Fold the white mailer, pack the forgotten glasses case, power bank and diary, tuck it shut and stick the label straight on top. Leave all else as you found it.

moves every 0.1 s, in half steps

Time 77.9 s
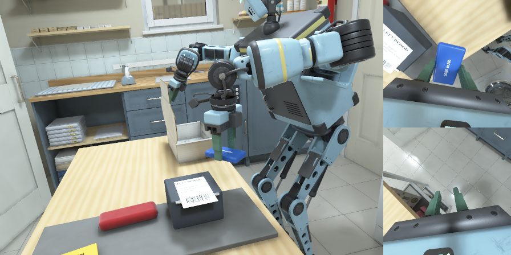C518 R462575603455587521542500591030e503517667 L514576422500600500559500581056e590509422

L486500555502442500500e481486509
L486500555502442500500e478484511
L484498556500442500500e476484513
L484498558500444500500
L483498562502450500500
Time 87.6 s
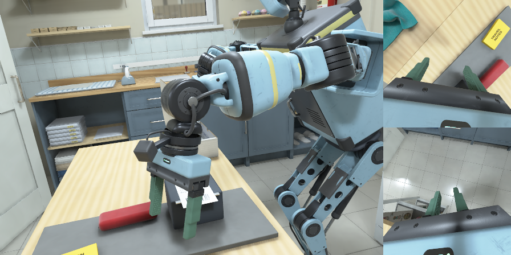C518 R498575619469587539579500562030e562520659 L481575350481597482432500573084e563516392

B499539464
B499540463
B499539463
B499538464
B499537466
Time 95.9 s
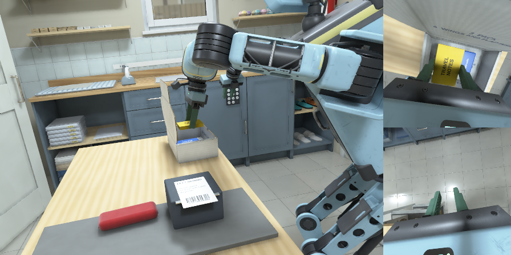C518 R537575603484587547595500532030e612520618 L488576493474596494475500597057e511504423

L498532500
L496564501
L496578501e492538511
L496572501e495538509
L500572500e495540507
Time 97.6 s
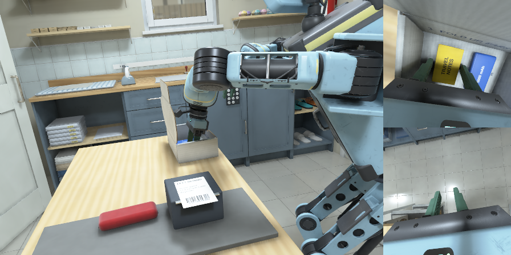C518 R537575603484587547595500532030e612520618 L487599494474596493476500597067e509518427

L500420500
Re500502500 L502406498e506444483
L506408483e508440471
L514426459e507448450
L523458422e505464422
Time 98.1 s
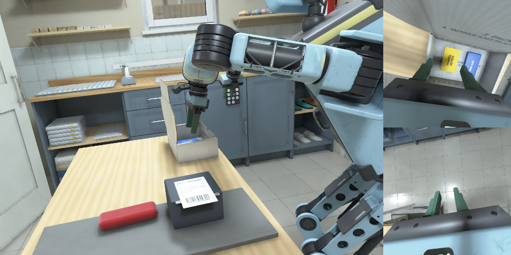C518 R537575604484587547595500532030e612520618 L489577488474596494476500597067e510505419

L531486391
L537502378
L537502378
L524500382501500496500e530498383
L511502387501500494511e538502386
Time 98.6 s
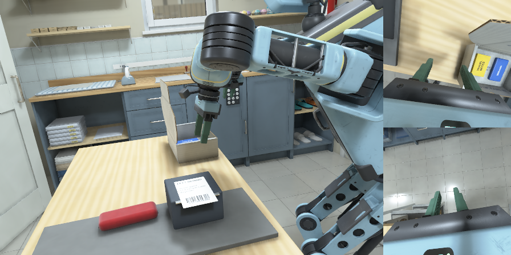C518 R537575604484587547595500532030e612520618 L497577456476597495476499597067e514501388

L493500390501500490500e543512391
L474500394502498486500e546520399
L453500401502498484500e544524415
L436500405504498482500e537522438
L426498407505498478500
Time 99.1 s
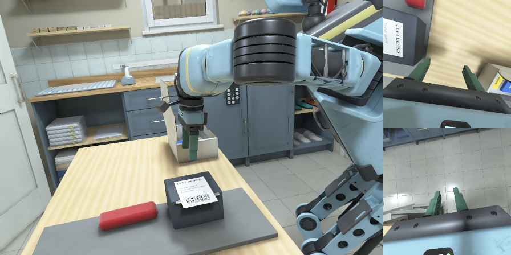C518 R537575603484587547595500532030e612520618 L486577428490599498474499597078e526506363

L417496410505498476500
L415498412505500476500
L417498414505500476500
L422498419505500480500e478506525
L429498426504498482500
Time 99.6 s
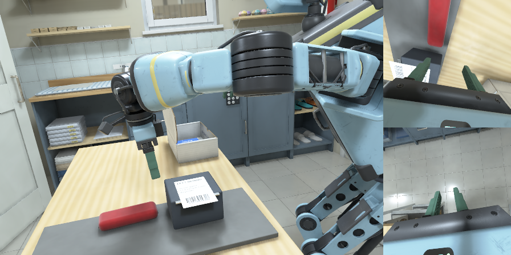C518 R537575603484587547595500532030e612520618 L465576405512599504473499596078e525511363

L438498435504498484500
L450500449502500488500
L459500460501500490500
L463498463501500490500
L465498463501500490500
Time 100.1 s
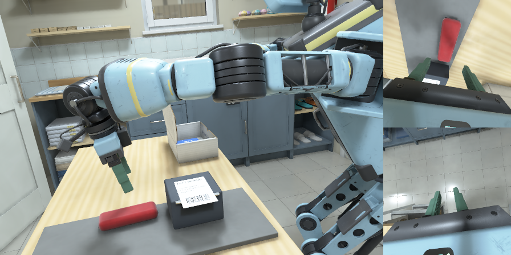C518 R537575603484587547595500532030e612520618 L453575392523597507473500596078e517515375

L477500477
hold
hold
hold
hold
hold
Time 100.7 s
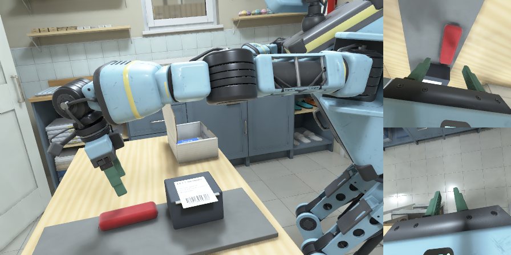C518 R537575603484587547595500532030e612520618 L451575390525597507473500596078e514517381

hold
L502530500500498500500
L502562502
L500574502500498500500
L498568502
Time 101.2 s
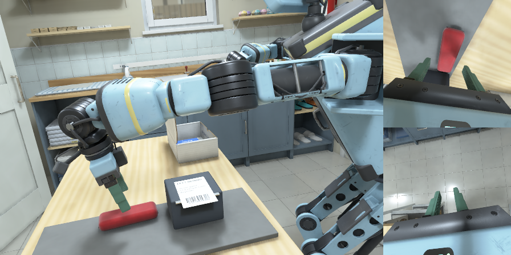C518 R537575603484587547595500532030e612520618 L451588390525597507471500596078e514522380

L500566500e494528511
L500562500
L500548500
L500532502
L500514500
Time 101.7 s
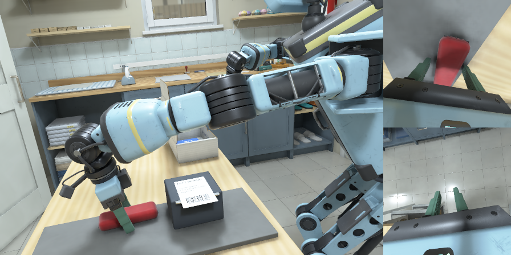C518 R537575603484587547595500532030e612520618 L451600390525597507471500596078e513529383

hold
L500504500500500500467
hold
hold
hold
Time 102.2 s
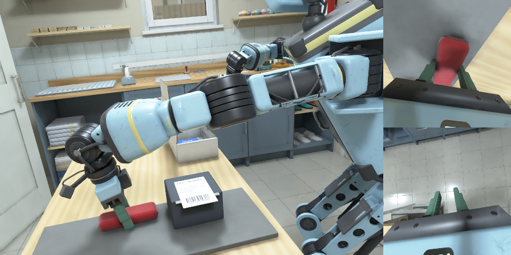C518 R537575603484587547595500532030e612520618 L451600390524597506471501596052e513529383

hold
hold
hold
L500504502502500500490
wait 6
L500462502
L500418502
L502394500
L507402505500504498500e510448489
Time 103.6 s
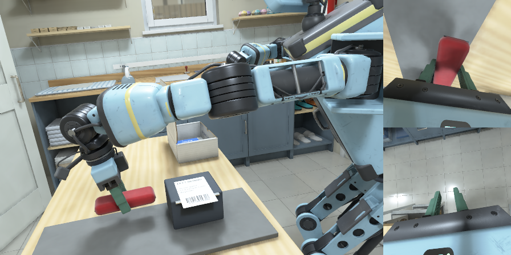C518 R537575603484587547595500532030e612520618 L451586390524597507471500596052e514522380

L523428521500518498500e513450480
L541456542500534500500
L557480554498548500500
L568494566500556500500
L571500572500560500500
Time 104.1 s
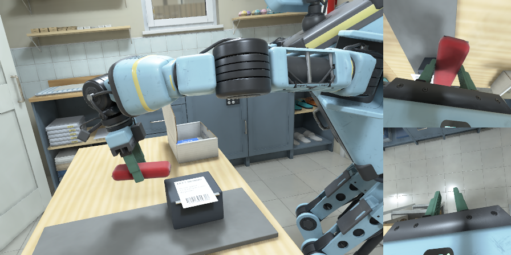C518 R537575603484587547595500532030e612520618 L463575402525597498505500600052e519513372

L569500572500560500500e509482491
L569500570500560498500
L571500572500560498500
L569498572500560500500
L569500572500560500500
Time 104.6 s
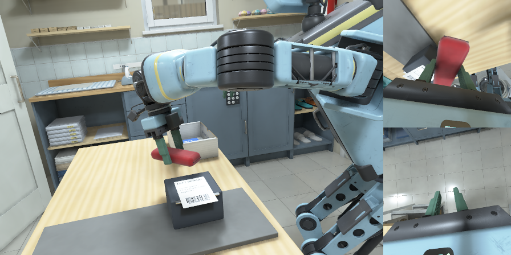C518 R537575603484587547595500532030e612520618 L482575421520597485558501581052e520510372

L567500572500560498500e488486527
L565500573498558498500e485482536
L556500576500552500500e479488550
L547502581500546500500e475494561
L532500587500538500500e474494573
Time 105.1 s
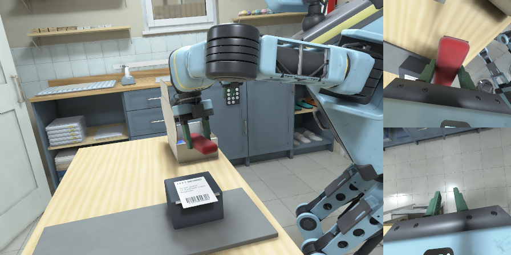C518 R537575603484587547595500532030e612520618 L498575442510597476591501542052e515506383

L522500594500530498500e474496583
L504498602500522500500e477496596
L494500606500514500500e482500603
L483500611e487506611
L474500614502502500500e493514610
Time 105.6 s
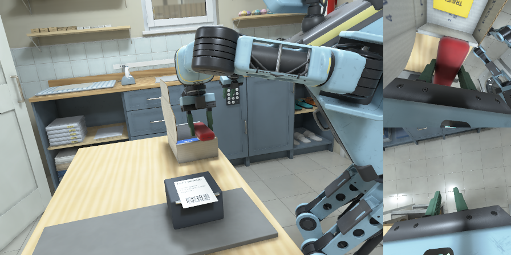C518 R537575603484587547595500532030e612520618 L498576469507596474597500525052e509506410

L468498617e503514613
L468500615e512516621
L471502611
L474500603
L483500568
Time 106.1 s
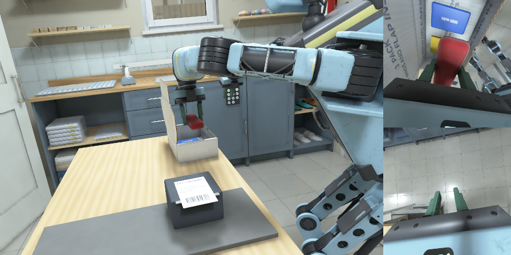C518 R537575604484587547595500532030e612520618 L491575500507597475597500524052e514512442

hold
hold
hold
L498498500
hold
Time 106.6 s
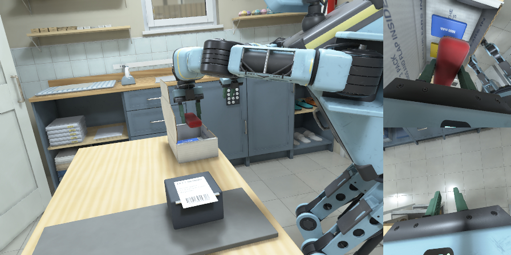C518 R537575603484587547595500532030e612520618 L490575503506597475597500524052e515513446

hold
hold
L502528502
L504556503
L502570502e499534508
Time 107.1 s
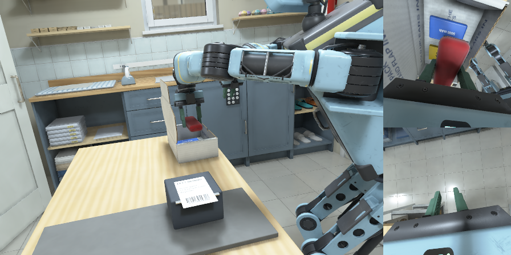C518 R537575603484587547595500532030e612520618 L490581503506597475597500524052e515517446

L500566502e501530508
L500562500500498500500
L500556500
L500542500500500500500
L500526502
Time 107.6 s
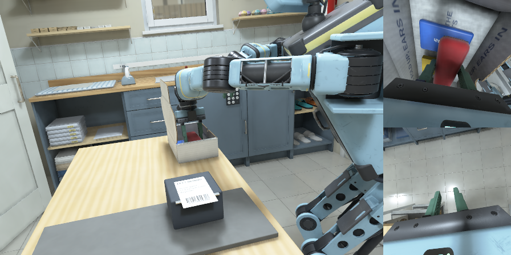C518 R537575603484587547595500532030e612520618 L490597503506597475597500525052e515525448

L500512500
L500502500500500500510
L500502500
hold
hold
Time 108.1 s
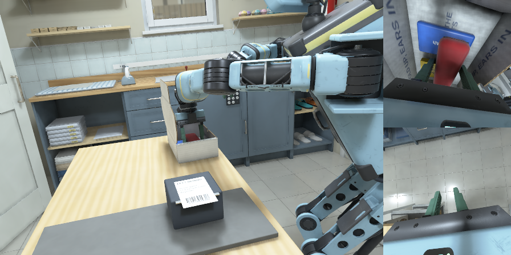C518 R537575603484587547595500532030e612520618 L490599503506597475597500525062e515526448

hold
hold
R494518455478508499500 L500476500
R488536408456514496500 L500450500
R483536385448516495500e453494492 L498422498e497450490
R482528382448516495500 L503410496502496500500e498440486
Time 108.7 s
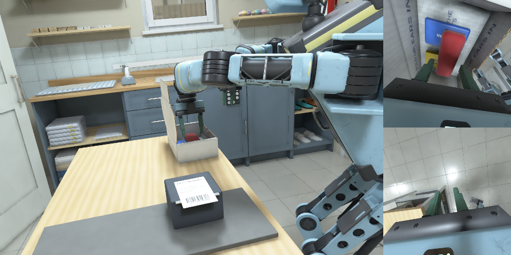C518 R534581584489597521598506521030e605520617 L490586503506597475597500525062e515520447

R480518380446518497500 L510420489508484501500e489450464
R476510382446518497500 L515448480514470502500e480466439
R472500381446516495500 L518476470518458500500e477478418
R470488381446516495500 L522488469522450501500e478484406
R466480382446518497500 L525494467526446504500e483484401
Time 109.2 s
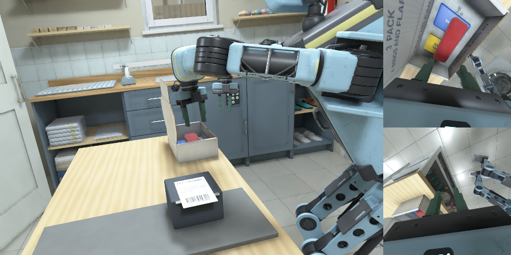C518 R527582552493596473600508501030e594520614 L495576497509599494582496557062e510511430

R467478390450516497500 L525498465526446504500
R477482432468510498500 L523494465524446503500
L521494466524446501500
L521494466526446502500
L521494465526446504500e514488413
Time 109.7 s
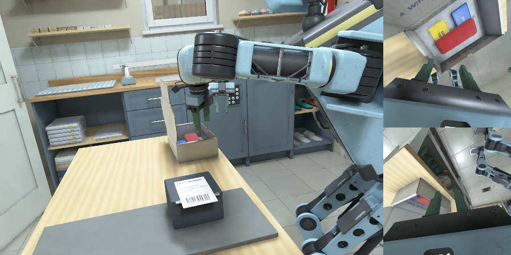C518 R523579541492590456600506494030e589523612 L501575488502598521545481587062e509509403

R500500500 L521494465524446501500
L521494463523446497500
R500496500500500502500 L524496459520450485500
R500500500 L527500453516456468500
L527500453516460460500
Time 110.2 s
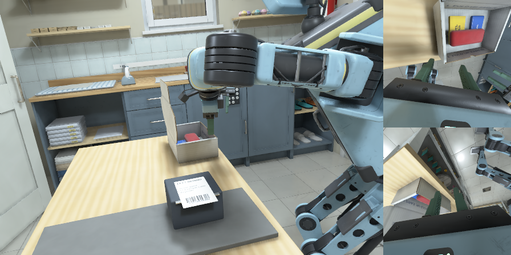C518 R523579540491589456600507494030e589524612 L507574476502592538497462592062e515510382

L524498457515464462500
L516496474509478475500e517512462
Le506500489
hold
hold
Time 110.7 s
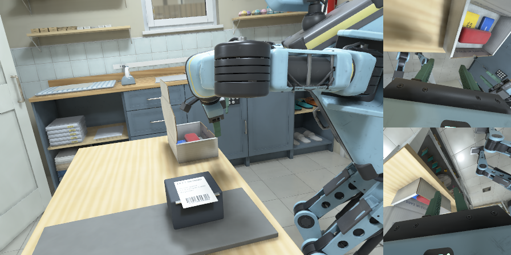C518 R523579541491589456600506494030e589522612 L510573472510589544479459589062e518513373

hold
B500497503
B501493507
B502488512
B503483517
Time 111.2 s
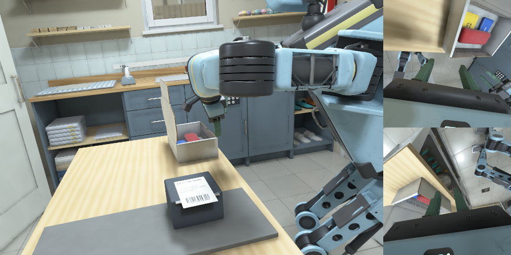C518 R522579541492589456600507496030e587522614 L510573472508589544477459588062e520513373

B503479522
B504475526
B504472529
B505469532
B506466535
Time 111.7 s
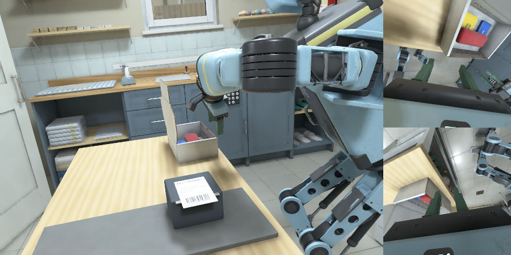C518 R516579545497589455600507507030e573522624 L512573475503589545468458585062e531513378

B506464537
B506464537
B506464538
B506463538
B506464538
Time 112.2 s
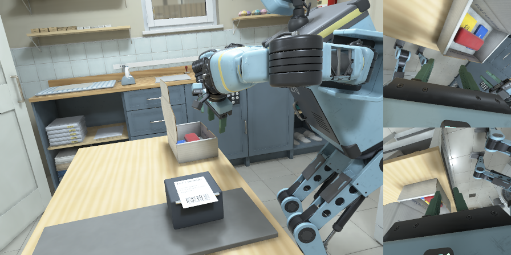C518 R506579549504589455598506521030e552522635 L513573480497589545456459579062e546513386

B506466536
B505468534
B505470531
B504473527
B503477523
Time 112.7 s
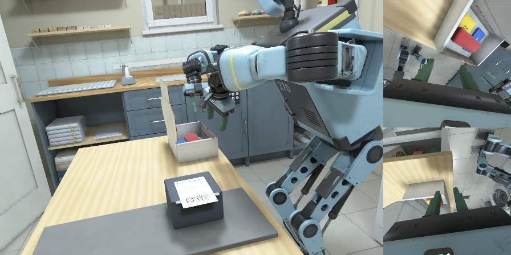C518 R499579552509589456594506532030e533522643 L513573483492589544447459574062e558513394

B503482519
B502486515
B501491510
B501496504
hold
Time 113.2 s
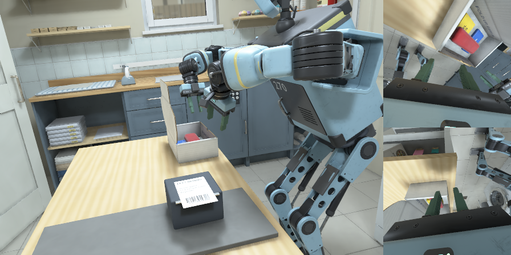C518 R496579553511589456593507536030e525522645 L513573485490589544444459572062e562513398

hold
hold
hold
R503500490496502497500 L494502487514484488500
R505502480493504495500 L488504470528468474500
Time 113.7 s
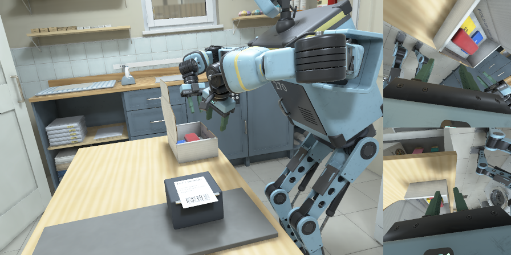C518 R496579551511588455593506535030e525523645 L512573483492587549436458564062e563514397

R506502475491504495500 L483504461533460468500
R506502475491502495500 L479500461533460468500
R505502476491502495500 L475496462533460468500
R505500478489504494500 L469494461533460468500
R505500476489504494500 L464492457532462470500
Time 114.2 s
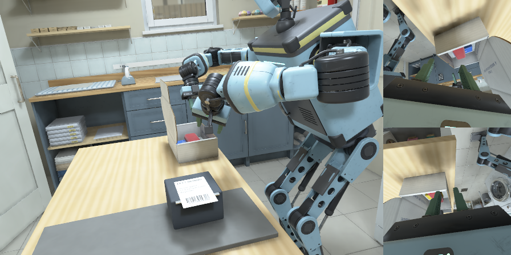C518 R498580544514583446595504531030e524525643 L505573472493570571407469522062e572523391

R505500476491504495500 L458490452532462470500
R505500476491504495500 L454490451532462470500e513516494
R505500478491504495500 L449490447532460470500e506514497
R505500478491502495500 L441490445530462472500e498520502
R503498478491502495500 L434490449526468475500e485532510
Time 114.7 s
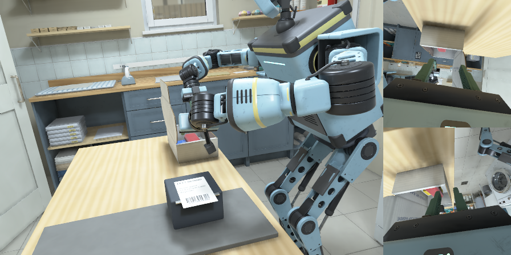C518 R499580538516577439596502528030e523528642 L491570458482551584402495481062e574529390

R503498478491504495500 L420494463516480484500e460542525
R503500478491504495500 L410500476507492493500e436542542
R503500480489504494500 L405504485502498498500e420530556
R503496480490504497500 L407500487e418522566
R502500488494502497500 L440502494
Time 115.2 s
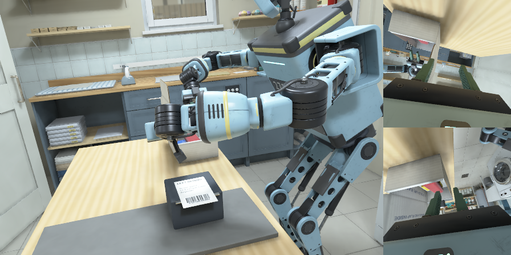C518 R500579533517571432597501525030e522530641 L468570452479547586403502475062e557538402

L478502499
hold
hold
hold
R500500500 L500502500500500500500
hold
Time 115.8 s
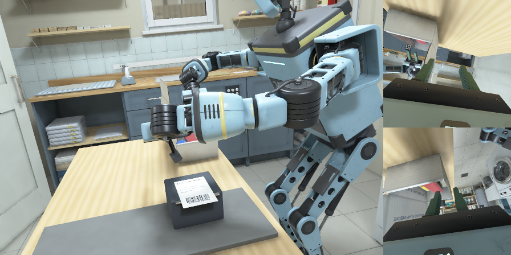C518 R500579532518571432597500525030e522530640 L467570452479547586403502475062e555538404

hold
hold
R507524481
R512546459
R512548455
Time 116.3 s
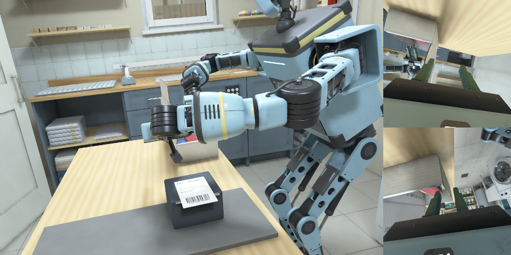C518 R502586527518571432597500525030e519532637 L467570452479547586403502475062e555538404

R509538463e480514467 L499500504
R508534469e483506474 L500498532
R508532471 L502498559500500502500
R506520483 L514498556499500506500
R503506494500500500470 L529496536496498512500
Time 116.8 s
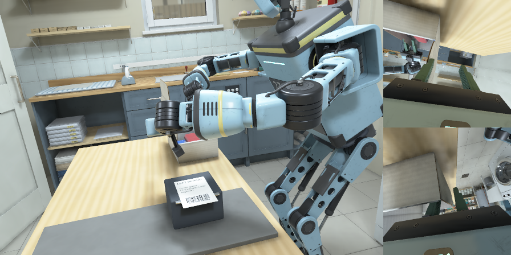C518 R503593520518571431597500525030e515535630 L469570462477547585403499475061e556539403

L540496520495498520500
L546498518495500524500
L543502524495502520500
L538502533497502510500
L529504542499500504500
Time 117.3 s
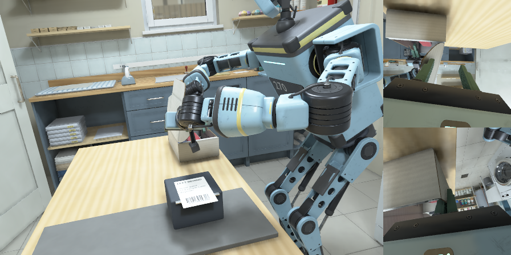C518 R504593520518571432597500526003e515535630 L479570468470547583405483475061e567540395

L518504549
L503504553
L491500553e469494518
L477498547
L470496542
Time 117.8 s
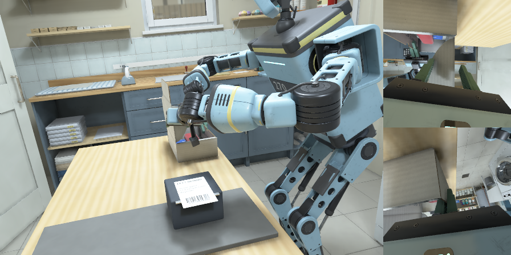C518 R503593520517571432597500525003e515535630 L478570481470546583405482475062e563539398

L480498544
L496502544500500500497
L502502529
hold
hold
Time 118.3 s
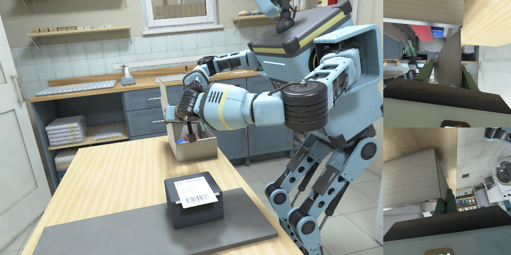C518 R503593520517571432597500525003e515535630 L476570488470547583405483475059e558539402

L500500500500500500490
L500500500500500500490
L498500498500500500490
L500500498500500500490
L500500498500500500490
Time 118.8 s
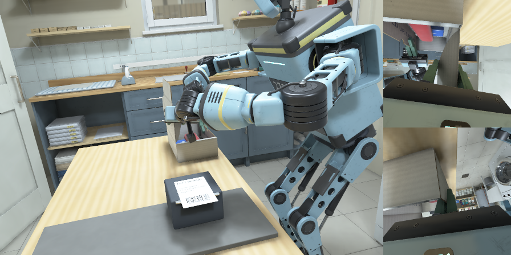C518 R504593520518571432597500525003e515535630 L476570488470546583405483476036e558539402

L500500500500498500490
L500500500500498500490
L500500500500500500490
L500500500500500500490
L500500500500500500490
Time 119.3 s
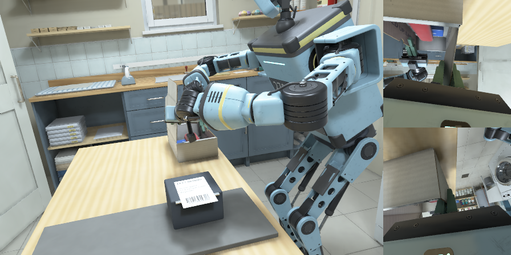C518 R504593520518571432597500525003e515535630 L476570488470547583405483475014e558539402

L500502500500500500492
L500502500500500502493
L498500500500498502495
L498500500500498500495
L498500500500496500495
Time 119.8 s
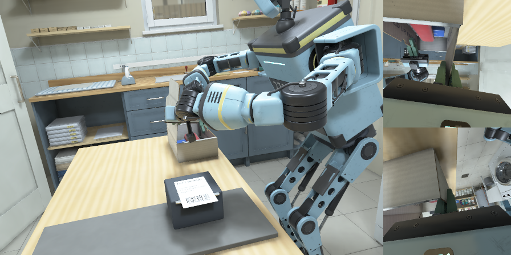C518 R504593520518571432597500525003e515536630 L477570488472547584404484477009e558539402

L498500500500496502500
hold
hold
R500500500500500500527
hold
hold
